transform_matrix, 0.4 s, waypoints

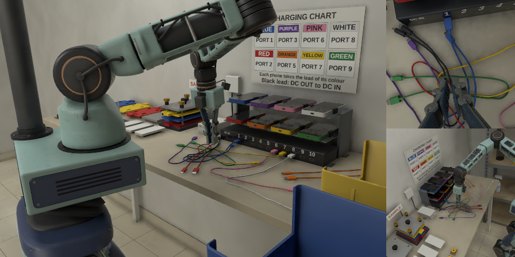R 473 232 56, 13 5 -99, 36 -93 0, 8. Base. Camera -117 -689 417, 47 84 -28, 87 -50 -3
matrix: 0.923 0.363 0.128 0.473 0.359 -0.932 0.052 0.232 0.138 -0.002 -0.990 0.056; gripper: 0.008
base: 0.000 0.000 0.000

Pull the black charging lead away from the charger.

matrix: 0.911 0.392 0.126 0.467 0.388 -0.920 0.056 0.230 0.138 -0.003 -0.990 0.031; gripper: 0.009
